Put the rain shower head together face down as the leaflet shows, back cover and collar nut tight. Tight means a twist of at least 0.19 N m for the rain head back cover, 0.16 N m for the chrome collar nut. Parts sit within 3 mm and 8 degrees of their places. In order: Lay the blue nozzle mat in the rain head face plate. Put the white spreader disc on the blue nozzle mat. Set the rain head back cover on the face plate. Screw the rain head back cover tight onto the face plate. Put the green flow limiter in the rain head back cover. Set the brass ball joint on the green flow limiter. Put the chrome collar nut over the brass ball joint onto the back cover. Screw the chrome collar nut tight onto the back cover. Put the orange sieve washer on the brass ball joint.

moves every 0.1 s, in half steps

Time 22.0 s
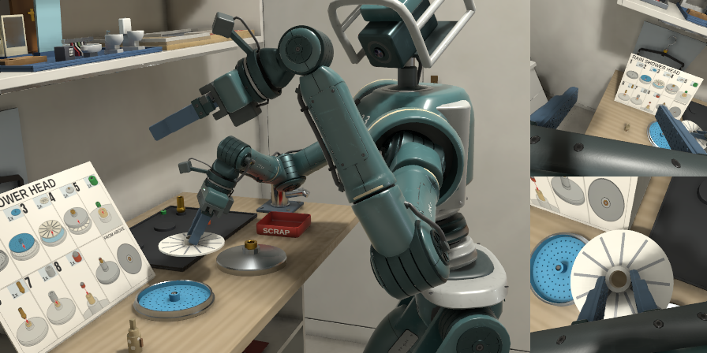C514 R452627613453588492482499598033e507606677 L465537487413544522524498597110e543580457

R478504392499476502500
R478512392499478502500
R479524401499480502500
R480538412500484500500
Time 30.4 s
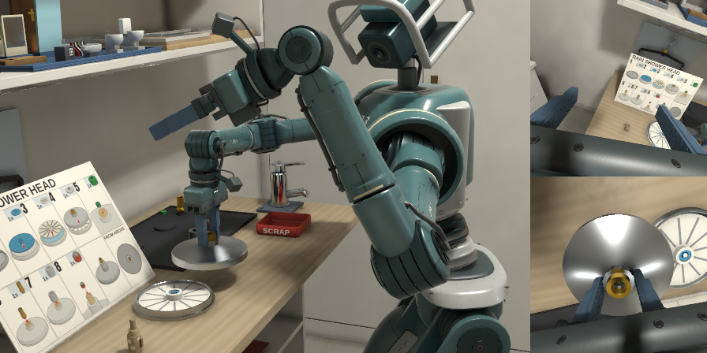C514 R461625604501600501461501408041e494579670 L465537487413544522524498597110e543580457

R426512451499462502500
R450526466500474503500
R471534481500486503500
R490526494
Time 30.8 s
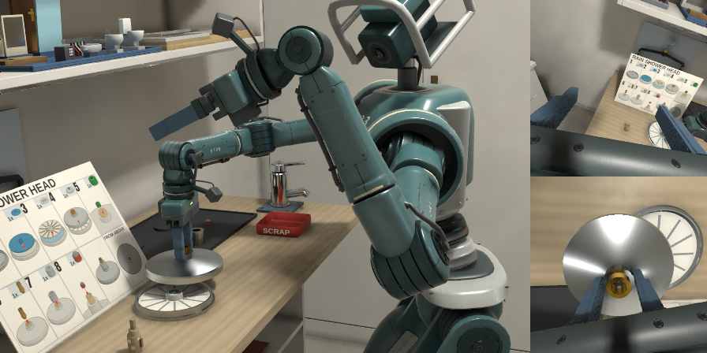C514 R450629597500600500480500402041e491579658 L465537487413544522524498597110e543580457

R498510499500498500500
hold
hold
R494498476
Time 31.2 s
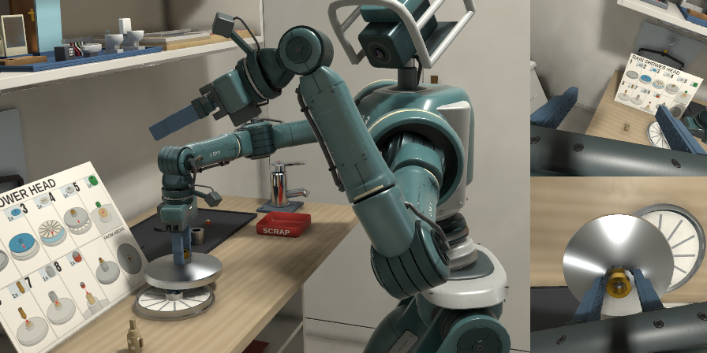C514 R449631596500600500481500402041e491579658 L465537487413543522524498597110e543580457

R489498451
R488498434
R489500436
R491506445
